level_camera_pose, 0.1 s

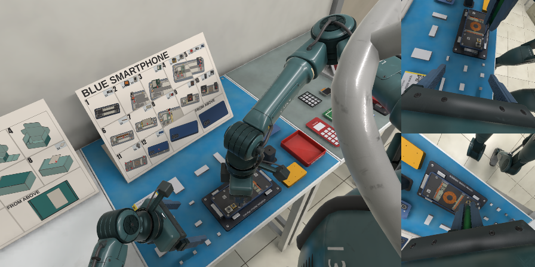R 54 636 357, 0 100 0, -11 0 -99, 12. L -75 658 301, 52 76 38, 59 0 -81, 100. Base. Camera 1525, -5 75 66, 100 7 0
R514659339500600500489500401012 L481665325552576538559500419100 B500500500

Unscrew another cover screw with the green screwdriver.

R514659339500600500441500419000
